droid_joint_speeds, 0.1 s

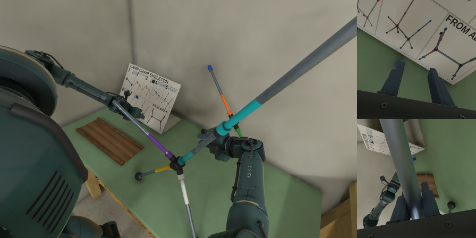R joints 66 3 -70 43 -58 65 5, 543 122 219, -19 86 -47, 13 -45 -88, 18. L joints -3 81 -34 108 15 -47 -76, 412 511 95, 56 36 -74, 65 -75 13, 42. Torso joints 442. Base. Camera 206 -227 677, 42 67 -61, 87 -48 8

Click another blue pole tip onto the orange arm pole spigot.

[-0.03, -0.04, 0.00, -0.09, 0.00, 0.01, -0.07, 1.00, 0.09, -0.18, -0.09, -0.04, 0.07, -0.46, -0.23, 0.62, 0.000, 0.000, 0.000, 0.00]
